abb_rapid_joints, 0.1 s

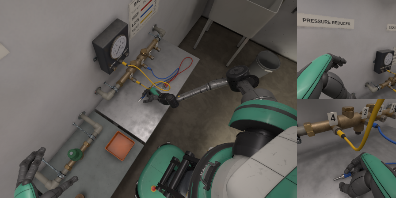R joints 30 59 -75 100 -11 -45 148, 475 -258 36, 43 43 -79, 69 -72 -1, 13, tips 15 27 125, 15 67 125, 7 43 74, -10 40 66, -21 39 60. L joints 15 54 13 121 89 -59 26, 458 223 488, 21 -73 -65, -91 9 -40, 96, tips 15 12 123, 21 -106 124, 4 -106 125, -13 -107 122, -28 -104 102. Torso joints 406. Base. Camera 273 119 990, 17 -37 -91, -83 -55 7
T_ROB_R: MoveAbsJ [30.4,59.2,-75.0,99.6,-11.1,-44.5,147.8], vmax, fine, tool0;
T_ROB_R: g_MoveTo 12.8;
T_ROB_R: Set_thumb [15.0,27.1,124.5];
T_ROB_R: Set_index [15.2,66.8,125.5];
T_ROB_R: Set_middle [6.6,43.0,73.9];
T_ROB_R: Set_ring [-9.8,39.9,65.7];
T_ROB_R: Set_little [-21.4,39.2,59.5];
T_ROB_L: MoveAbsJ [14.7,53.7,13.4,121.0,89.3,-59.5,26.1], vmax, fine, tool0;
T_ROB_L: g_MoveTo 96.0;
T_ROB_L: Set_thumb [15.0,12.0,123.1];
T_ROB_L: Set_index [21.1,-105.6,124.2];
T_ROB_L: Set_middle [4.0,-106.2,125.3];
T_ROB_L: Set_ring [-12.6,-106.9,121.5];
T_ROB_L: Set_little [-28.1,-104.4,102.2];
Set_torso [406.3];
Set_base [0.0,0.0,0.0];

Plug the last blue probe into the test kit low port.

T_ROB_R: MoveAbsJ [31.3,61.4,-74.8,95.9,-11.1,-34.7,146.0], vmax, fine, tool0;
T_ROB_R: g_MoveTo 12.9;
T_ROB_R: Set_thumb [15.0,27.2,124.5];
T_ROB_R: Set_middle [6.6,43.1,74.1];
T_ROB_R: Set_ring [-10.1,39.9,65.0];
T_ROB_R: Set_little [-21.1,39.4,60.1];
T_ROB_L: MoveAbsJ [14.7,53.7,13.5,121.0,89.3,-59.5,26.0], vmax, fine, tool0;
Set_base [0.1,0.0,0.0];
